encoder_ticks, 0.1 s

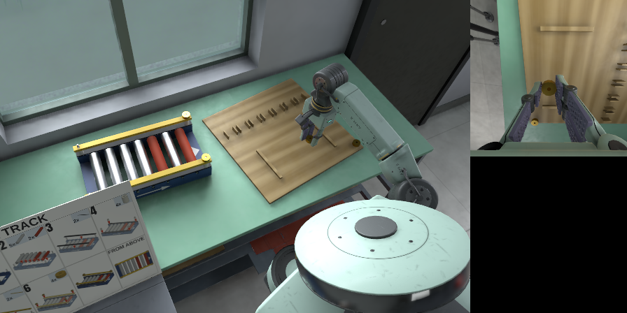R joints 106 110 -70 96 -67 106 -86, 505 -382 127, 0 0 -100, 99 -14 0, 24. Torso joints 605. Base. Camera 132 344 1083, 40 -42 -81, -67 -74 5
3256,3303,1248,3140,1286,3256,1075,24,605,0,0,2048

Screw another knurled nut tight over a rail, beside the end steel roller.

3219,3299,1270,3190,1307,3254,1054,14,605,0,0,2048
